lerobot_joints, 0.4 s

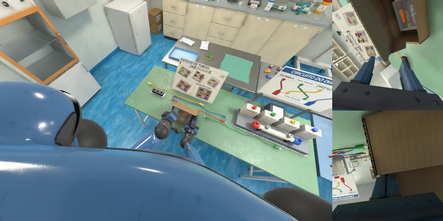R joints -38 -9 78 -95 -47 109, 499 -91 915, 97 -16 -19, 17 99 0, 6. L joints -36 -23 129 -34 -57 91, 438 87 1055, 85 -3 -52, -39 63 -67, 58. Torso joints 806. Base. Camera 91 20 1714, 45 15 -88, 31 -95 0
{"right_j1.pos": -38.4, "right_j2.pos": -9.4, "right_j3.pos": 78.3, "right_j4.pos": -94.6, "right_j5.pos": -47.2, "right_j6.pos": 108.7, "right_grip.pos": 7, "left_j1.pos": -35.7, "left_j2.pos": -23.2, "left_j3.pos": 128.7, "left_j4.pos": -34.1, "left_j5.pos": -57.0, "left_j6.pos": 91.5, "left_grip.pos": 62, "t1.pos": 806.4, "forward.pos": 0.0, "left.pos": 0.0, "turn_left.pos": 0.0}

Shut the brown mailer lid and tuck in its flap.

{"right_j1.pos": -38.4, "right_j2.pos": -9.3, "right_j3.pos": 78.2, "right_j4.pos": -94.6, "right_j5.pos": -47.2, "right_j6.pos": 108.7, "right_grip.pos": 0, "left_j1.pos": -35.2, "left_j2.pos": -14.3, "left_j3.pos": 130.3, "left_j4.pos": -25.4, "left_j5.pos": -70.6, "left_j6.pos": 99.0, "left_grip.pos": 62, "t1.pos": 806.3, "forward.pos": 0.1, "left.pos": -0.1, "turn_left.pos": 0.0}
